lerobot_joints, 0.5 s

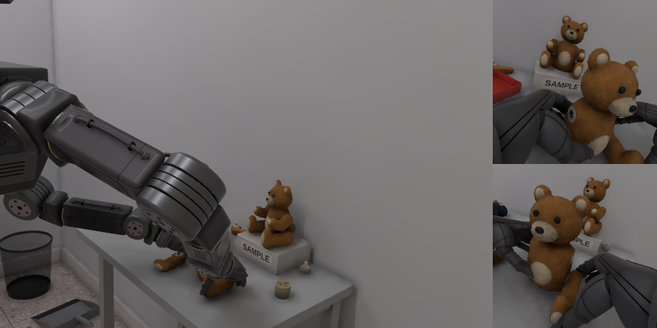R joints 30 80 -76 111 -12 -13 120, 422 -308 30, 12 45 -88, 99 -11 9, 81, tips 12 -6 105, 16 88 104, 3 87 106, -11 82 102, -23 82 89. L joints 25 -3 -61 72 17 -21 75, 455 -241 42, -11 -86 -50, -99 13 0, 54, tips 13 -8 105, 18 -75 105, 4 -75 105, -10 -70 102, -23 -71 92. Torso joints 751. Base. Camera -274 -940 562, 75 61 -25, 65 -76 6
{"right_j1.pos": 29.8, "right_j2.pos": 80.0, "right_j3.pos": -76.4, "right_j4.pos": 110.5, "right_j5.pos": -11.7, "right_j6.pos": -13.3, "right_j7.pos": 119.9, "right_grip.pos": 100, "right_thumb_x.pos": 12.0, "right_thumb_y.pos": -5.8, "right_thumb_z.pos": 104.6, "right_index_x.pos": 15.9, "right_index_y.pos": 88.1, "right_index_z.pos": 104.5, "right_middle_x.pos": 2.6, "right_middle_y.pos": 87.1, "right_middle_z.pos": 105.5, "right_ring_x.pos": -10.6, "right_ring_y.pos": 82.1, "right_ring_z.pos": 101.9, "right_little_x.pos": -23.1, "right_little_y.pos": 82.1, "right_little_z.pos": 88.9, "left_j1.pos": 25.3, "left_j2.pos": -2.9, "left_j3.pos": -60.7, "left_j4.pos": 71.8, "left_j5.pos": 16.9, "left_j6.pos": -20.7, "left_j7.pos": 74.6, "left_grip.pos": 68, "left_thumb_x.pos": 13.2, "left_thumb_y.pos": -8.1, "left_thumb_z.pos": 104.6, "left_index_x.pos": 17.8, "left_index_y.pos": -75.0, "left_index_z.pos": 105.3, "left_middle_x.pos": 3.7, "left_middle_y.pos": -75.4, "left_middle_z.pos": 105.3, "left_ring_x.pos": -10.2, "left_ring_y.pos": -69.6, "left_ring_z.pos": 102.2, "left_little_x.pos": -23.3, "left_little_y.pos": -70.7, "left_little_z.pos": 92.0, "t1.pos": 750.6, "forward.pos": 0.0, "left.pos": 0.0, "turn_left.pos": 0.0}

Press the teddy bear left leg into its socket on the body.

{"right_j1.pos": 31.3, "right_j2.pos": 78.8, "right_j3.pos": -77.7, "right_j4.pos": 111.0, "right_j5.pos": -9.8, "right_j6.pos": -14.5, "right_j7.pos": 117.9, "right_grip.pos": 81, "right_thumb_x.pos": 14.6, "right_thumb_y.pos": 43.1, "right_thumb_z.pos": 101.3, "right_index_x.pos": 16.1, "right_index_y.pos": 63.0, "right_index_z.pos": 108.3, "right_middle_x.pos": 3.0, "right_middle_y.pos": 71.3, "right_middle_z.pos": 105.4, "right_ring_x.pos": -10.6, "right_ring_y.pos": 82.0, "right_ring_z.pos": 102.0, "right_little_x.pos": -23.1, "right_little_y.pos": 82.1, "right_little_z.pos": 88.9, "left_j1.pos": 27.4, "left_j2.pos": -3.6, "left_j3.pos": -63.7, "left_j4.pos": 69.4, "left_j5.pos": 14.2, "left_j6.pos": -19.5, "left_j7.pos": 80.1, "left_grip.pos": 49, "left_thumb_x.pos": 16.2, "left_thumb_y.pos": -49.3, "left_thumb_z.pos": 91.4, "left_index_x.pos": 17.5, "left_index_y.pos": -51.9, "left_index_z.pos": 102.7, "left_middle_x.pos": 3.4, "left_middle_y.pos": -62.8, "left_middle_z.pos": 103.2, "left_ring_x.pos": -9.4, "left_ring_y.pos": -64.3, "left_ring_z.pos": 102.0, "left_little_x.pos": -23.4, "left_little_y.pos": -70.7, "left_little_z.pos": 92.0, "t1.pos": 750.1, "forward.pos": 0.0, "left.pos": 0.0, "turn_left.pos": 0.0}
